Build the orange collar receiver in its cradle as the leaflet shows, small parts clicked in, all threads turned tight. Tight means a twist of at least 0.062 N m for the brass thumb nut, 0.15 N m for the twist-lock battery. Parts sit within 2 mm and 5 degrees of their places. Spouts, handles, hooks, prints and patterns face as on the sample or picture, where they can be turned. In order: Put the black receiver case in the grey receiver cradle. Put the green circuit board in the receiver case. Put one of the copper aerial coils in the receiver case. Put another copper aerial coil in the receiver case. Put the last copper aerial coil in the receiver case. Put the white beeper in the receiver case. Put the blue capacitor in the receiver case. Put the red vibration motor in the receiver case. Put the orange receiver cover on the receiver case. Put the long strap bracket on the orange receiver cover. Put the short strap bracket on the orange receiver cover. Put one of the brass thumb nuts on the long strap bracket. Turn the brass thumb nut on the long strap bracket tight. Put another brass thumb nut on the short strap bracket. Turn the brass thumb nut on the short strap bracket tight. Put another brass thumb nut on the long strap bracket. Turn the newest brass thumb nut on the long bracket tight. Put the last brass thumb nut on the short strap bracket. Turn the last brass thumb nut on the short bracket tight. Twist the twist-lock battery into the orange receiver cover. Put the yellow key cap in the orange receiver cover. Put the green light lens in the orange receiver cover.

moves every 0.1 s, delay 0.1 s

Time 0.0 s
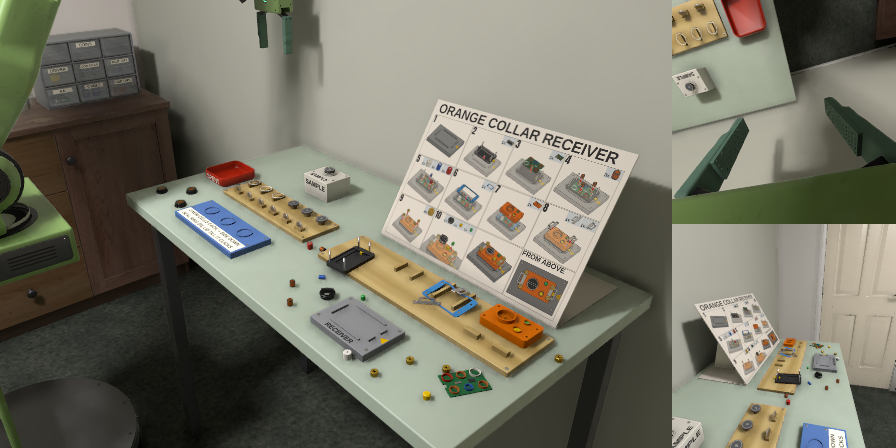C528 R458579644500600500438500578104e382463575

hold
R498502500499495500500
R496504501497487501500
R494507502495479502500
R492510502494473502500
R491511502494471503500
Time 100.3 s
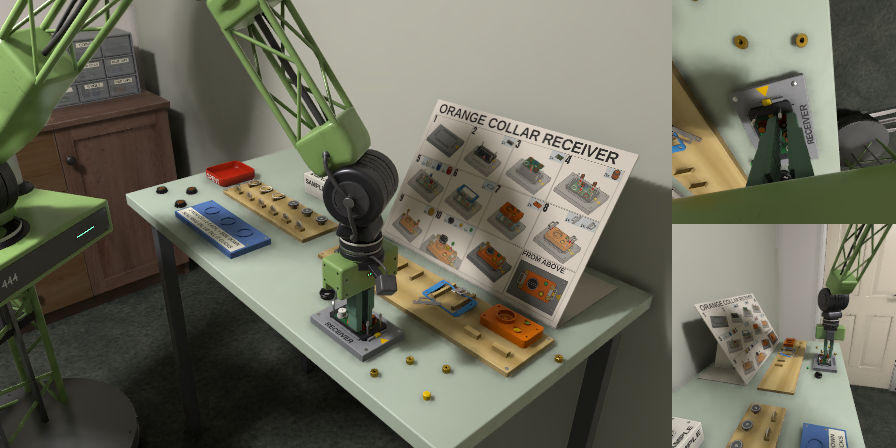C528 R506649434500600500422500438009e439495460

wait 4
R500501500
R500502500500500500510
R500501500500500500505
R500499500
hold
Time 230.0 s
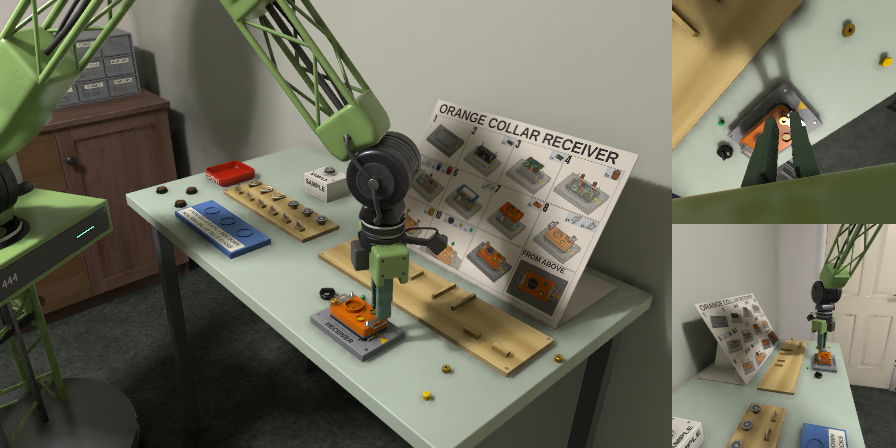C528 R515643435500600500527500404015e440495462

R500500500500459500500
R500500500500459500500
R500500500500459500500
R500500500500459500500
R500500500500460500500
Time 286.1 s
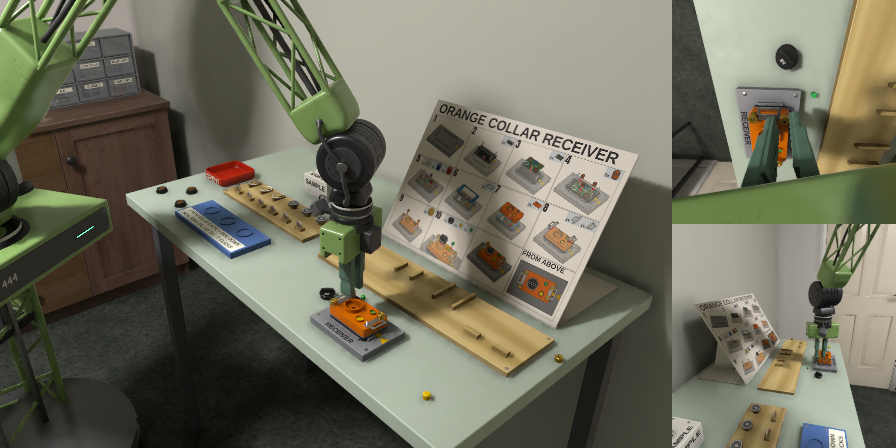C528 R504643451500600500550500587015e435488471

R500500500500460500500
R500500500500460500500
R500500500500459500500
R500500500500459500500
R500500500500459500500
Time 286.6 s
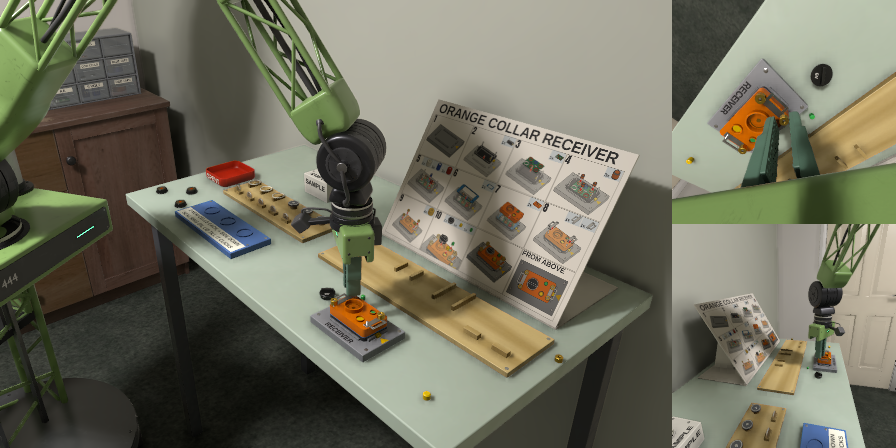C528 R504643451500600500476500597015e435489471

R500500500500459500500
R500500500500459500500
R500500500500460500500
R500500500500460500500
R500500500500459500500
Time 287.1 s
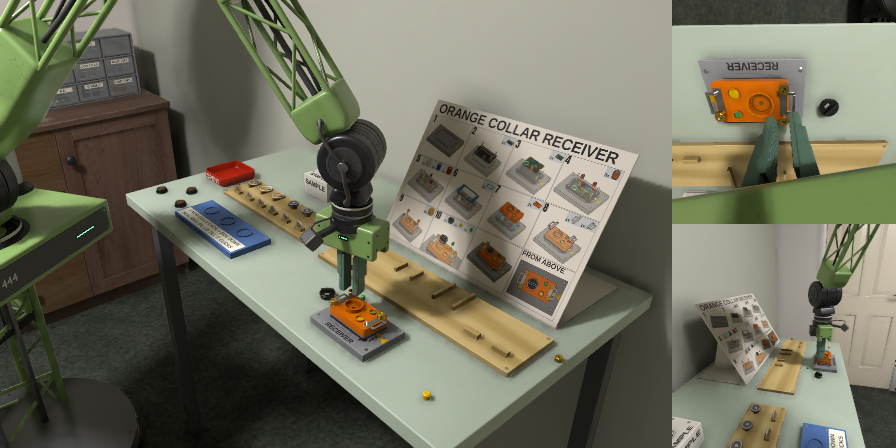C528 R504643451500600500416500554015e435489471

R500500500500459500500
R500500500500459499500
R500500500500459499500
R500500500500460500500
R500500500500460500500
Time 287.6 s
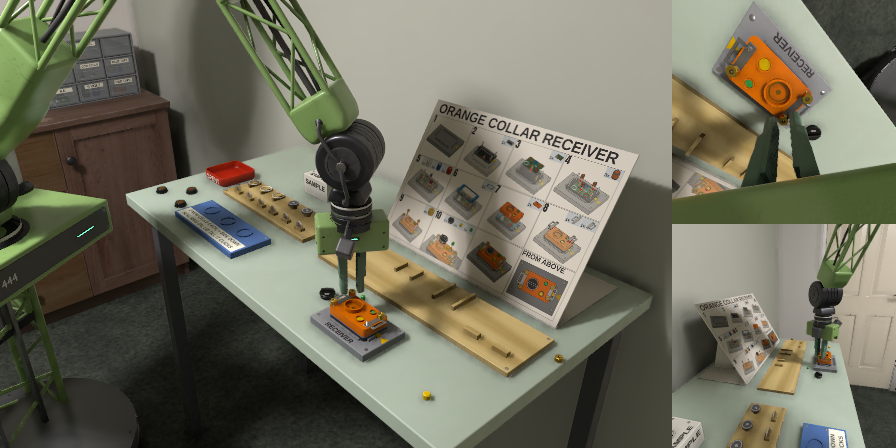C528 R504643450500600500402500481015e435488471

R500500500500459500500
R500500500500459500500
R500501501500462500500
R500503500500468500500
R500504500500478500500
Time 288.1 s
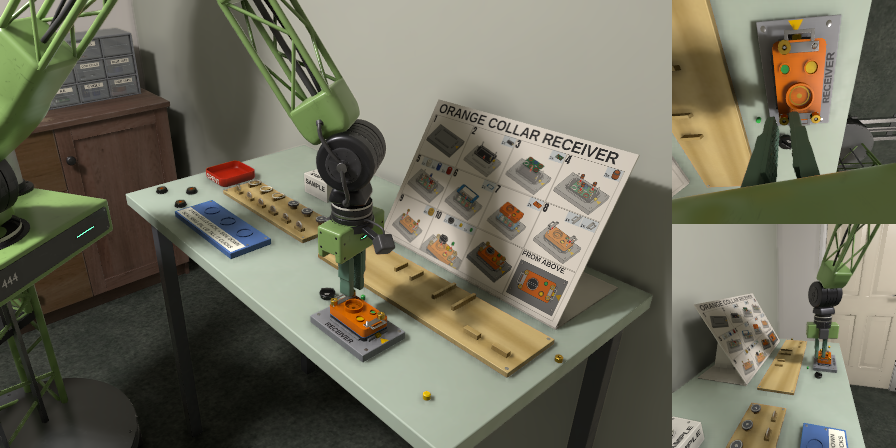C528 R504643451500600500440500420015e435489471

R500503500500490500500
hold
hold
hold
R500500500500500500484
hold
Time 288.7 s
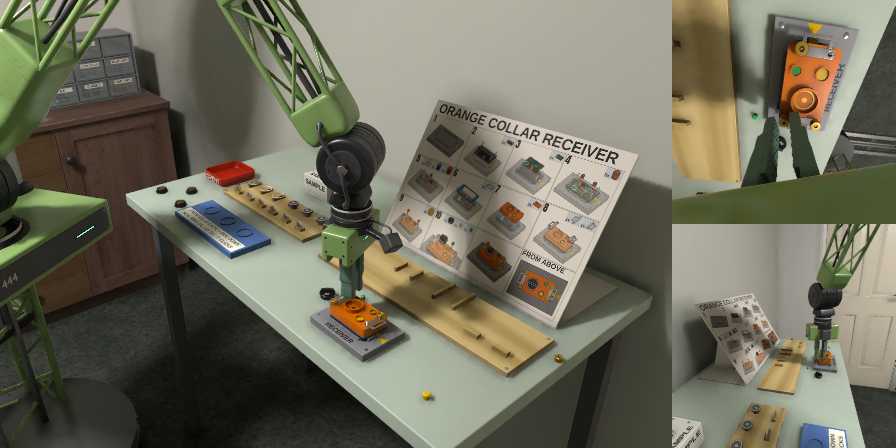C528 R504644451500600500452500412015e436489470

hold
hold
hold
hold
R500499500500509500500
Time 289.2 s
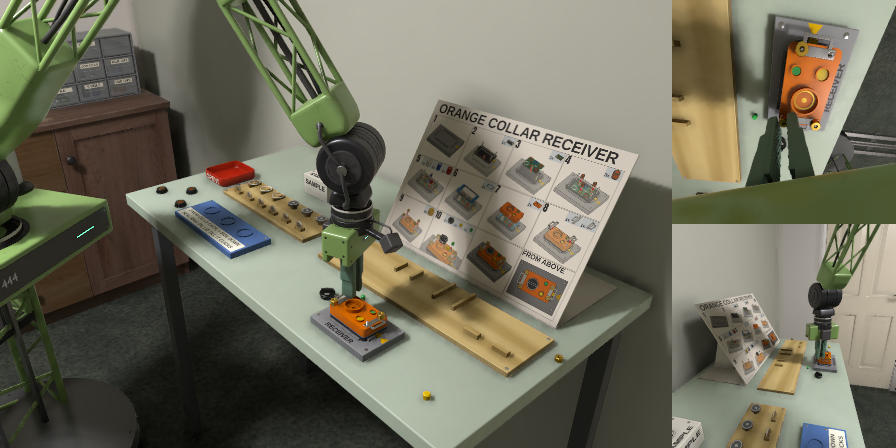C528 R504644451500600500452500412010e436489470

R500499500500525500500
R500500500500536500500
R500500500500539500500
R500500500500539500500
R500500500500539500500
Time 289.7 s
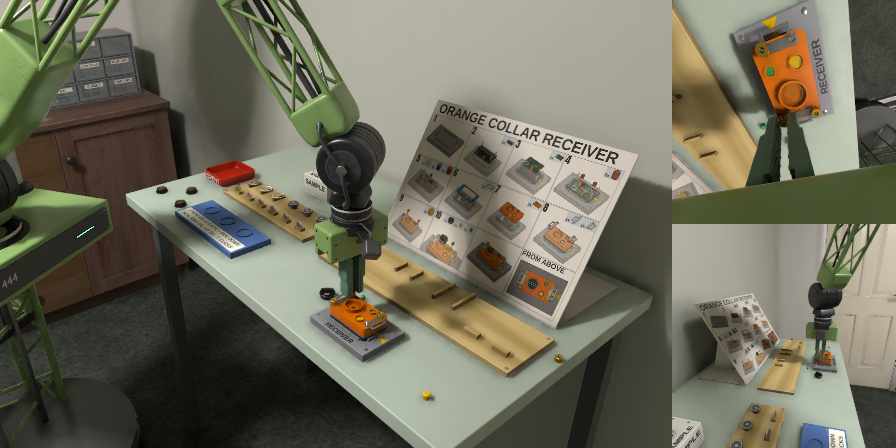C528 R504644451500600500414500449010e436489470

R500500500500539500500
R500500500500539500500
R500500500500539500500
R500500500500539500500
R500500500500540500500
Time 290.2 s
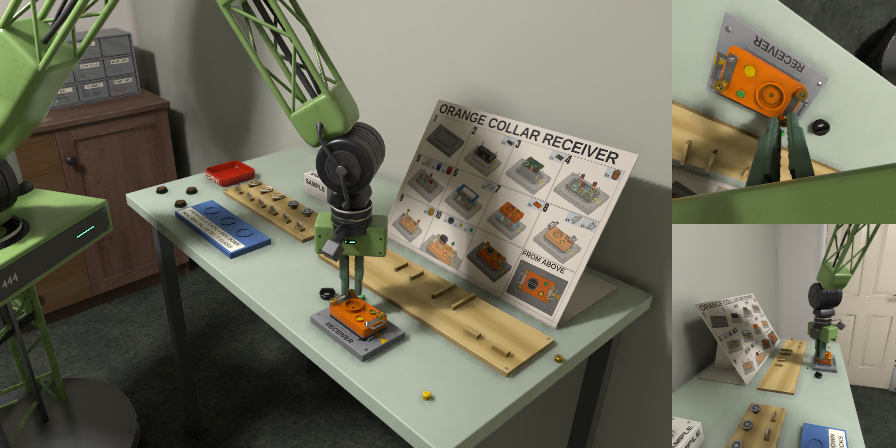C528 R504644451500600500402500520010e436489470

R500500500500540500500
R500500500500539500500
R500500500500539500500
R500500500500539500500
R500500500500539500500
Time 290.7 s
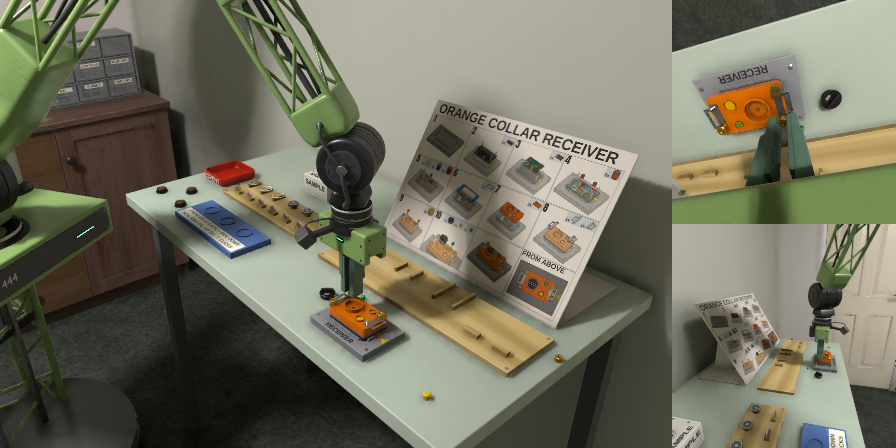C528 R504644451500600500441500581010e436489471

R500500500500539500500
R500500500500540500500
R500499500500540500500
R500499500500539500500
R500500500500539500500
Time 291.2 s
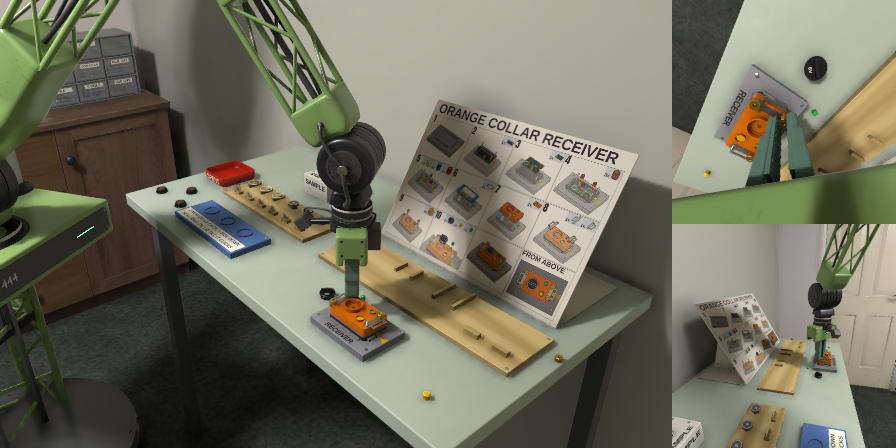C528 R504644451500600500511500599010e436489471

R500500500500539500500
R500500500500539500500
R500500500500539500500
R500500500500540500500
R500499500500540500500
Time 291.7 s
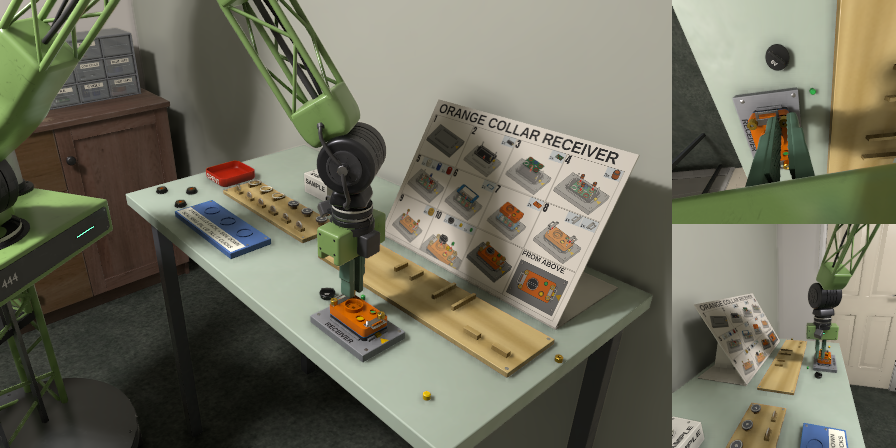C528 R504644451500600500574500567010e436489470

R500499500500539500500
R500500500500539500500
R500500500500539500500
R500500500500539500500
R500500500500539500500
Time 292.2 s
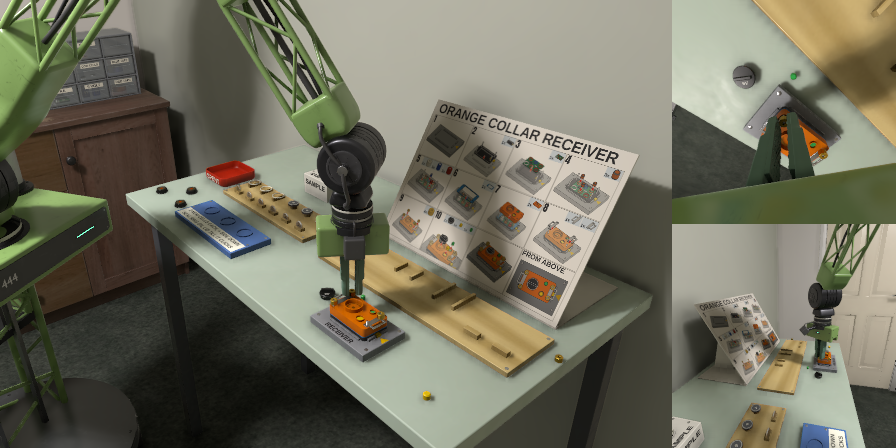C528 R504644451500600500600500500010e436489470

R500500500500540500500
R500500500500540500500
R500500500500539500500
R500500500500539500500
R500500500500539500500
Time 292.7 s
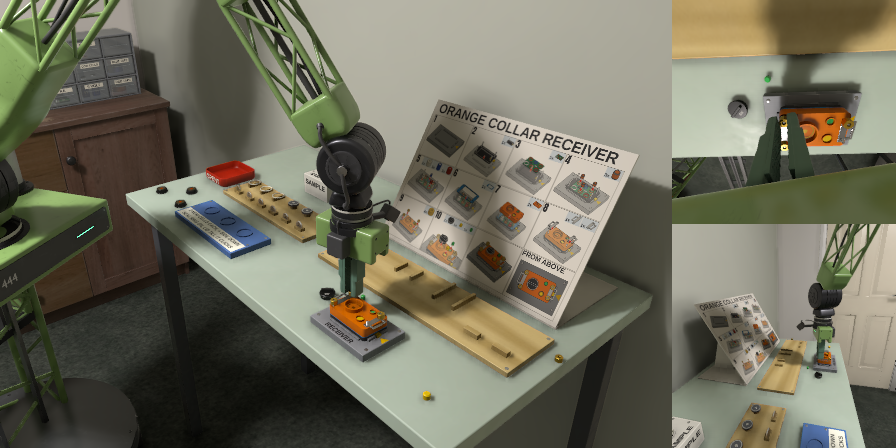C528 R504644451500600500574500432010e436489470

R500500500500539500500
R500500500500539500500
R500500500500540500500
R500500500500540500500
R500500500500530500500
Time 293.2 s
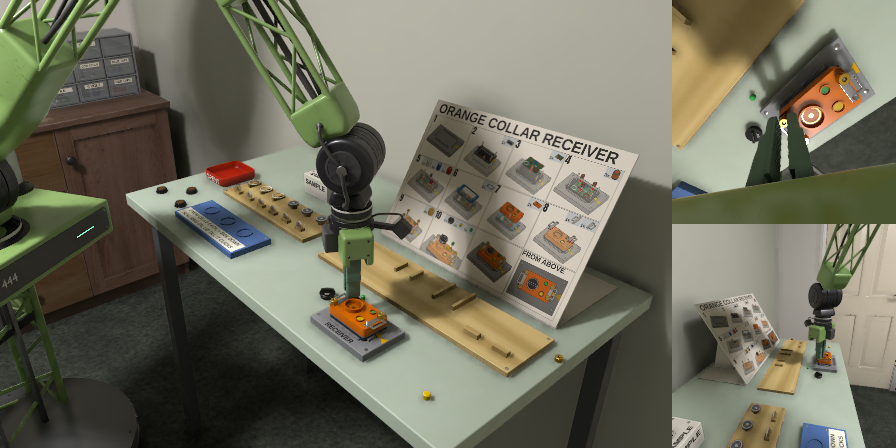C528 R504644451500600500509500400010e436489470

R500500500500514500500
R500500500500504500500
hold
hold
R500499500500500500510
R500499500500500500506
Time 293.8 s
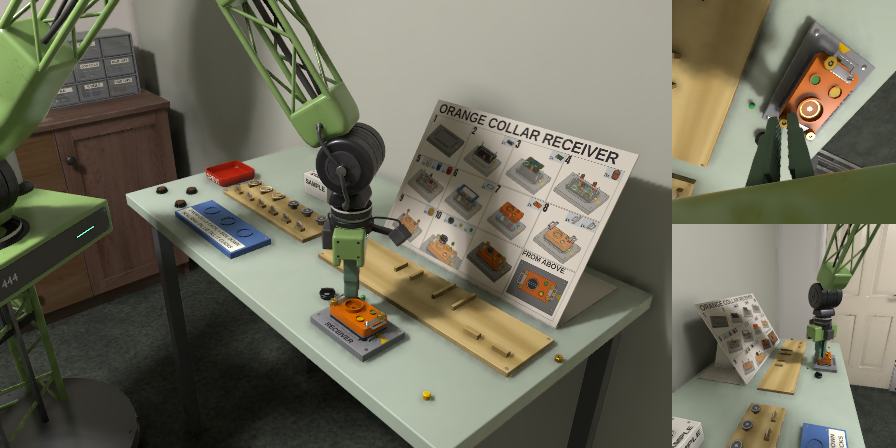C528 R504644451500600500488500401010e436489470

R500500500
hold
R500499500500494500500
R500496500500483500500
R500496500500472500500
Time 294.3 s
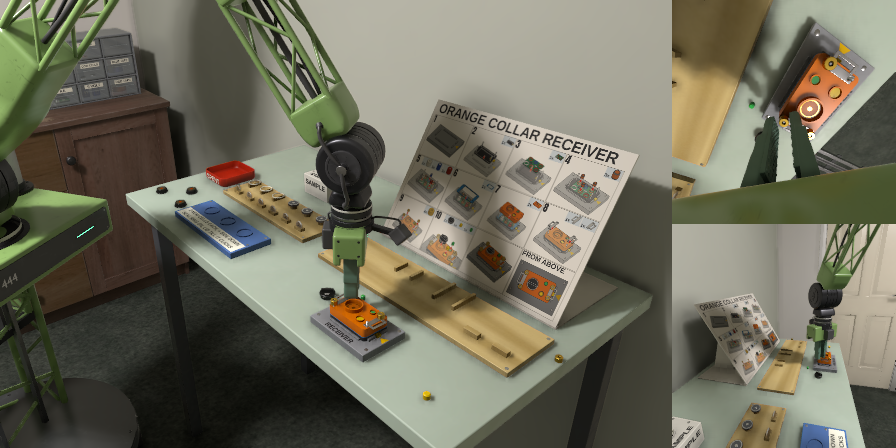C528 R504644451500600500492500400016e436489470

R500498500500465500500
R500500500500461500500
R500500500500459500500
R500500500500459500500
R500500500500460500500
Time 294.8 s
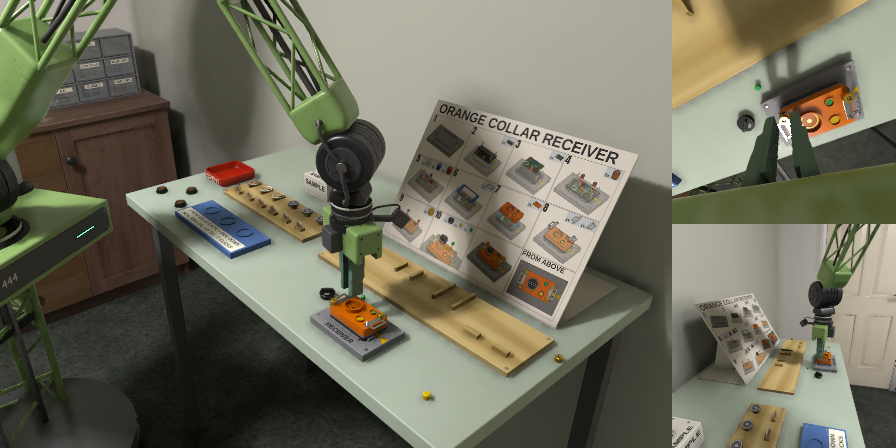C528 R504643451500600500553500415016e435488471

R500500500500460500500
R500500500500459500500
R500500500500459500500
R500500500500459500500
R500500500500459500500
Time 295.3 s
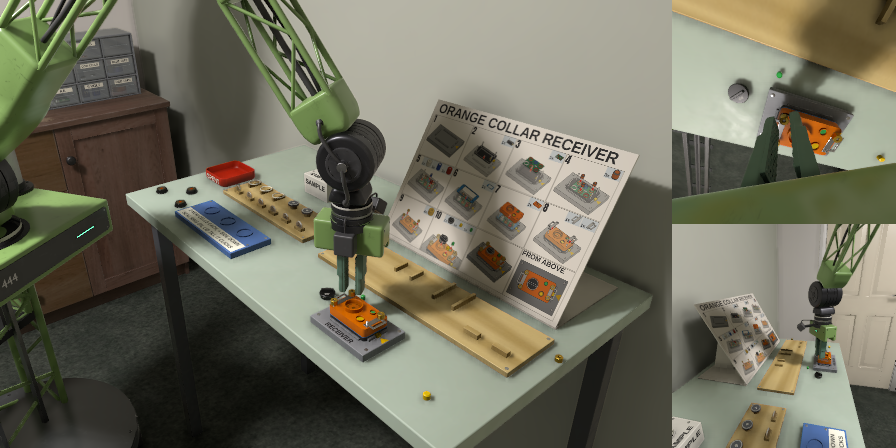C528 R504643451500600500597500475016e435488471

R500500500500459500500
R500500500500460500500
R500500500500460500500
R500500500500459500500
R500500500500459500500
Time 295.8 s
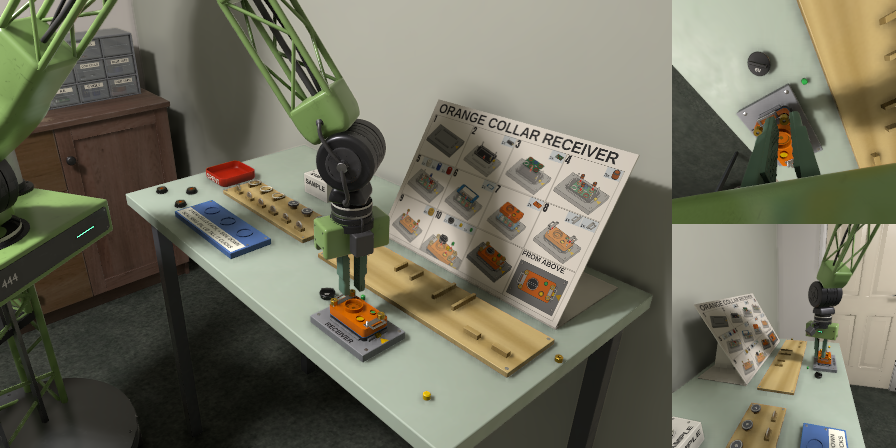C528 R504643451500600500587500549016e435489471

R500500500500459500500
R500500500500459500500
R500500500500459500500
R500500500500460500500
R500500500500460500500
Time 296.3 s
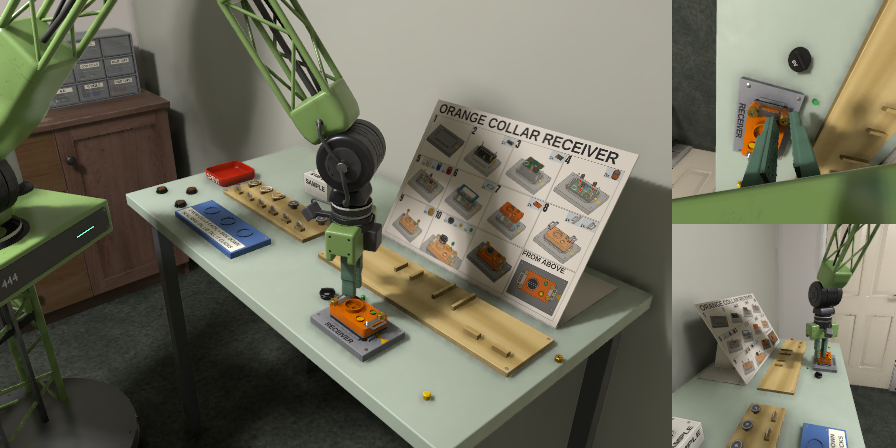C528 R504643451500600500529500596016e435489471

R500500500500459500500
R500500500500459500500
R500500500500459500500
R500500500500459500500
R500500500500460500500
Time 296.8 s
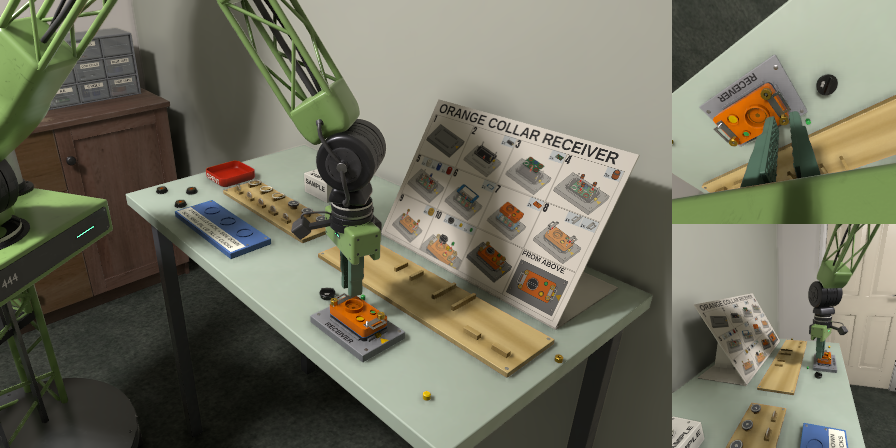C528 R504643451500600500455500589016e435489471

R500500500500460500500
R500500500500459500500
R500500500500459500500
R500500500500459500500
R500500500500459500500
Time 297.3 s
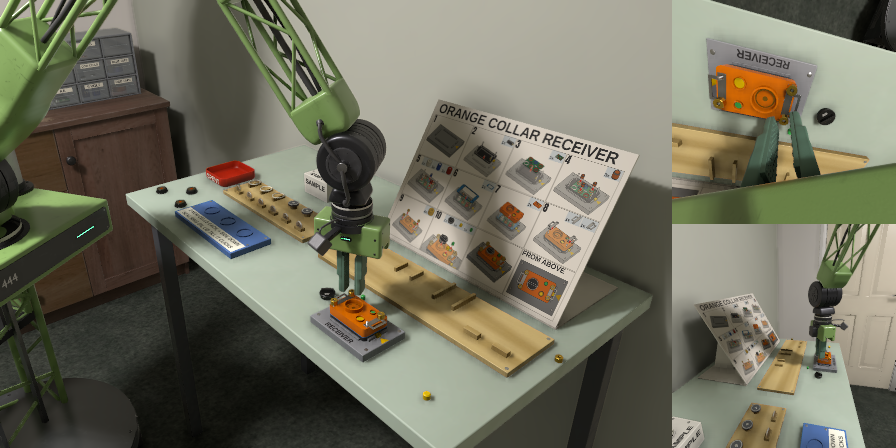C528 R504643451500600500406500533016e435489471

R500500500500459500500
R500500500500460500500
R500500500500460500500
R500500500500459500500
R500500500500459500500
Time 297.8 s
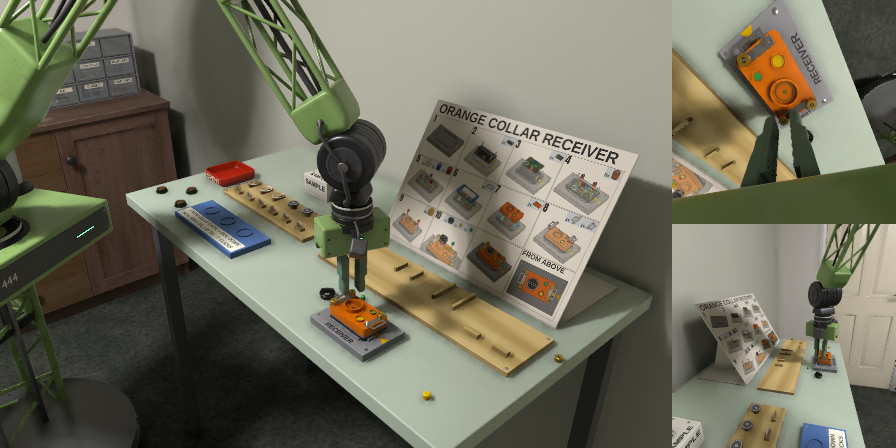C528 R504643451500600500409500459016e435489471

R500501500500462500500
R500503500500468500500
R500504500500478500500
R500502500500490500500
hold
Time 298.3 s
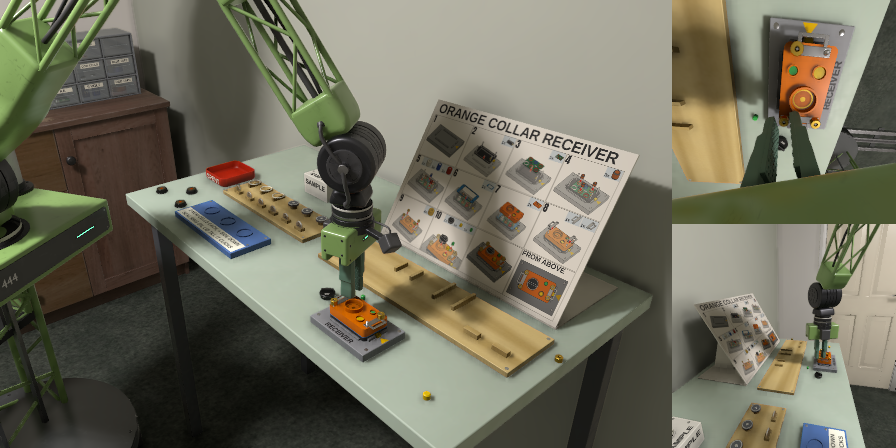C528 R504644451500600500450500413016e436489471

hold
hold
R500500500500500500484
hold
hold
hold
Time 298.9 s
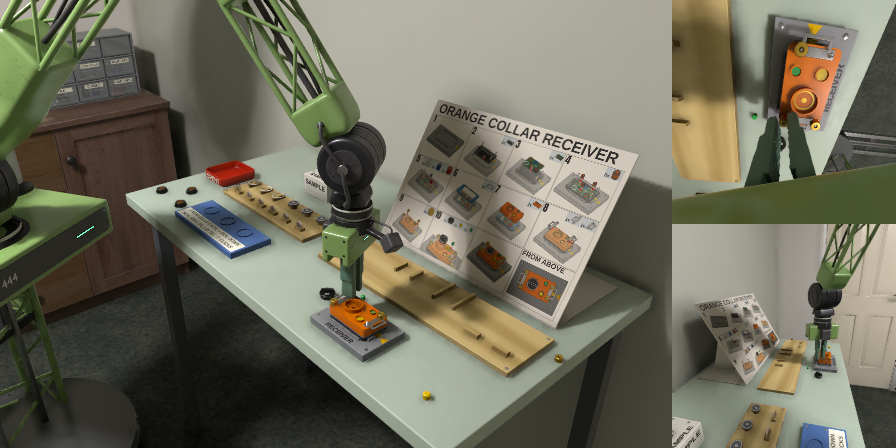C528 R504644451500600500452500412011e436489471

hold
hold
R500500500500509500500
R500500500500525500500
R500500500500536500500
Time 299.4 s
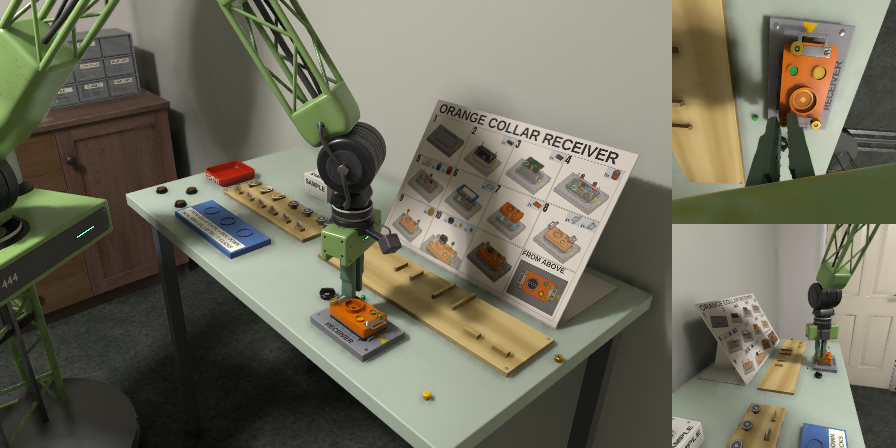C528 R504644451500600500443500418010e436489471

R500500500500539500500
R500500500500539500500
R500500500500539499500
R500500500500539499500
R500500500500539500500
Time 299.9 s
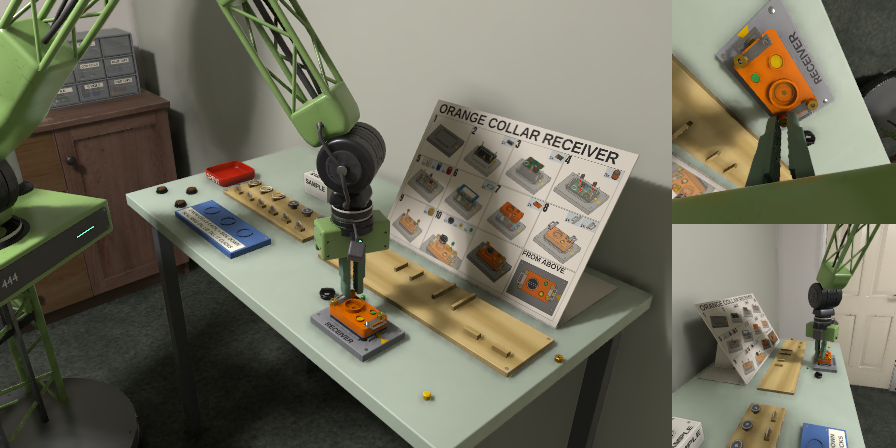C528 R504644451500600500403500476010e436489470

R500500500500539500500
R500500500500539500500
R500500500500540500500
R500500500500540500500
R500500500500539500500
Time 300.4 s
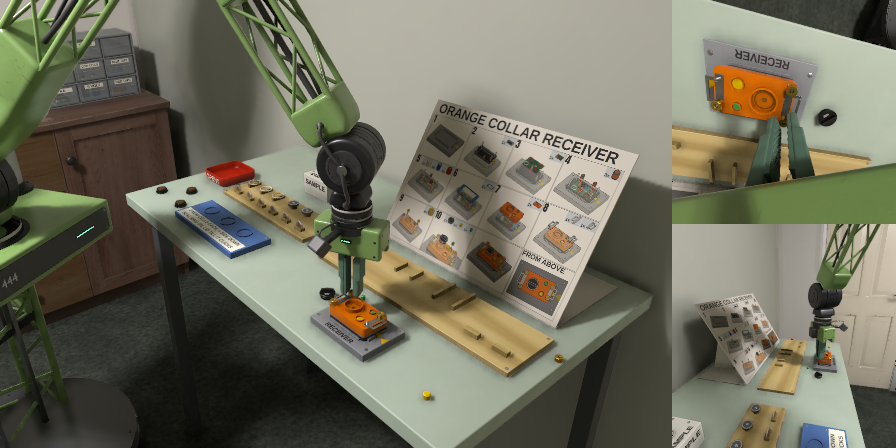C528 R504644451500600500412500548010e436489470

R500500500500539500500
R500500500500539500500
R500500500500539500500
R500500500500539500500
R500500500500540500500
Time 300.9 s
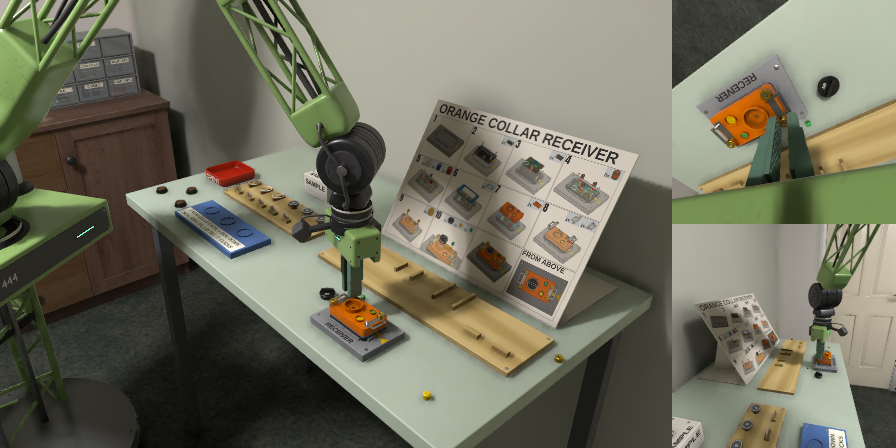C528 R504644451500600500467500594010e436489470

R500500500500540500500
R500500500500539500500
R500500500500539500500
R500500500500539500500
R500500500500539500500
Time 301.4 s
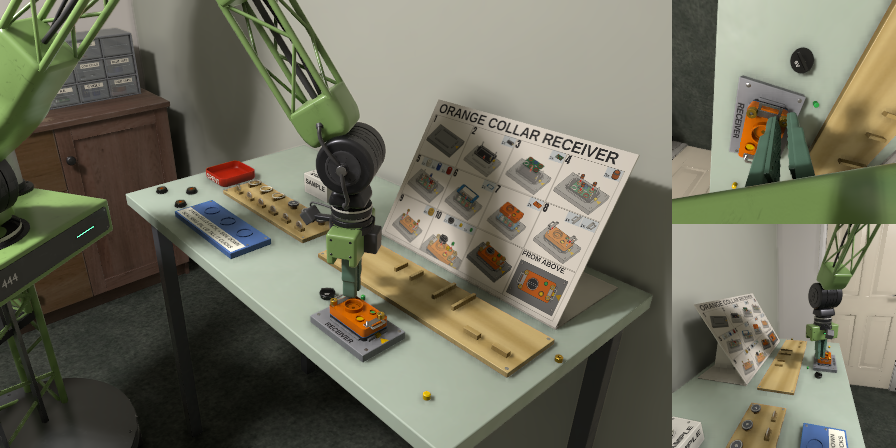C528 R504644451500600500539500592010e436489470

R500500500500539500500
R500500500500540500500
R500500500500540500500
R500500500500539500500
R500500500500539500500
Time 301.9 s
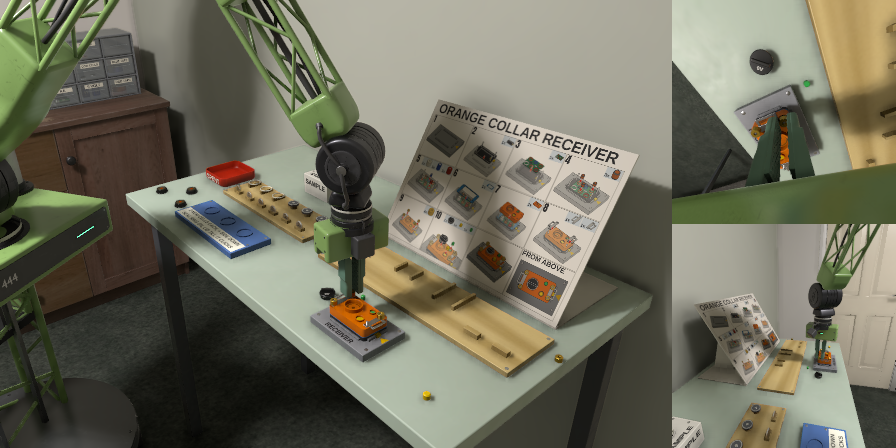C528 R504644451500600500591500542010e436489470

R500500500500539500500
R500500500500539500500
R500500500500539500500
R500500500500540500500
R500500500500540500500
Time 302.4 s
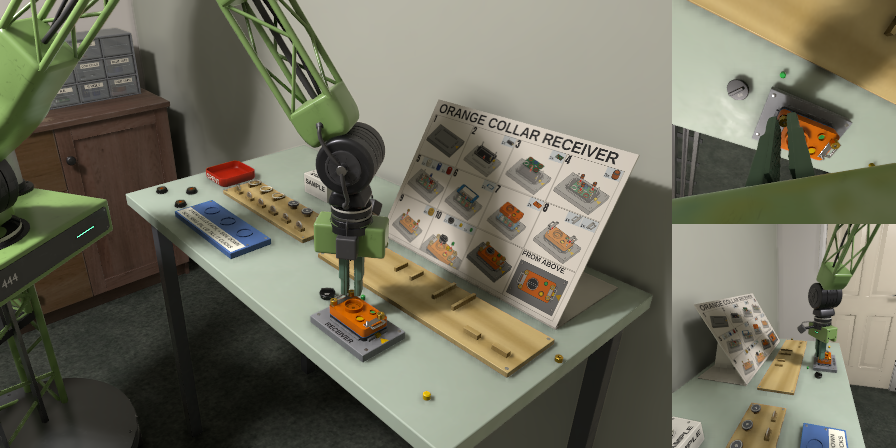C528 R504644451500600500596500471010e436489470

R500500500500539500500
R500500500500539500500
R500500500500539500500
R500500500500539500500
R500500500500539500500
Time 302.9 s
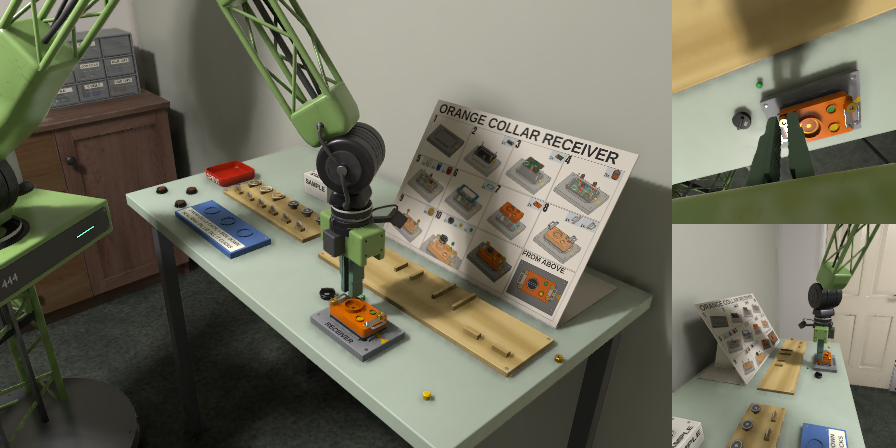C528 R504644451500600500551500414010e436489471

R500500500500539500500
R500500500500540500500
R500500500500531500500
R500500500500515500500
hold
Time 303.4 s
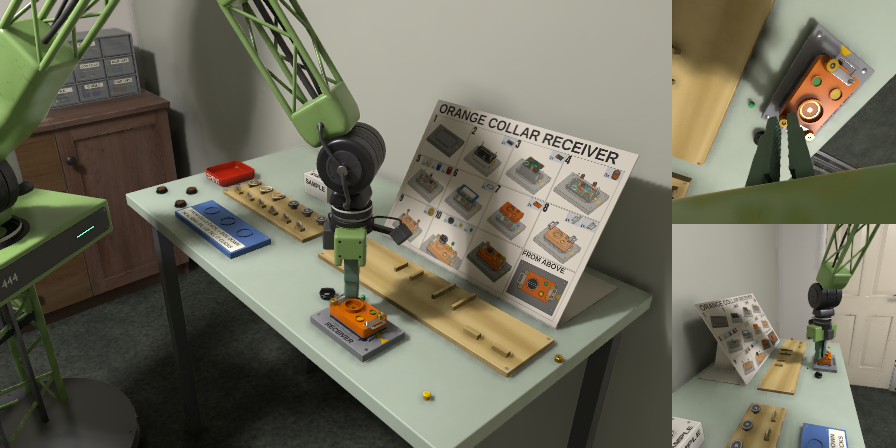C528 R504644451500600500490500401010e436489471

hold
R500500500500500500510
R500500500500500500505
hold
R500500500
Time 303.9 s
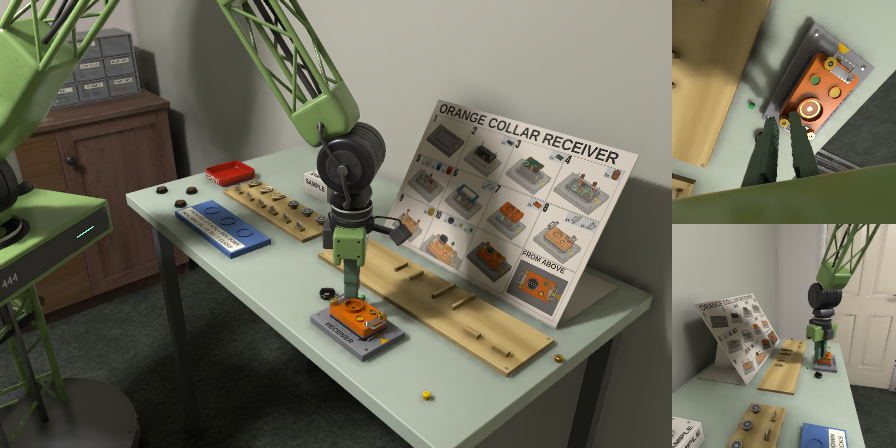C528 R504644451500600500489500401015e436489471

R500499500500498500500
R500497500500489500500
R500496500500478500500
R500497500500468500500
R500499500500462500500
R500500500500460500500
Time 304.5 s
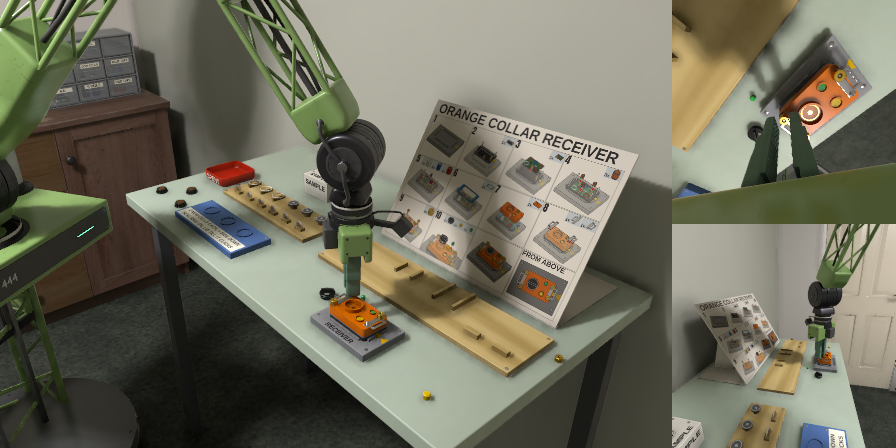C528 R504643451500600500518500402015e435488471

R500500500500459500500
R500500500500459500500
R500500500500459500500
R500500500500459500500
R500500500500460500500
